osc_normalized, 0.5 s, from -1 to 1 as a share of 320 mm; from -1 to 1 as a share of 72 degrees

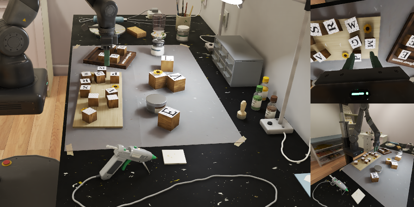R 423 88 97, 0 1 -100, 3 100 1, 46. Base. Camera 370 -1443 764, 15 86 -49, 99 -15 5

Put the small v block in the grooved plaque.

[0.024, -0.403, -0.007, 0.001, 0.004, -0.676, 0.16, 0.000, 0.000, 0.000]
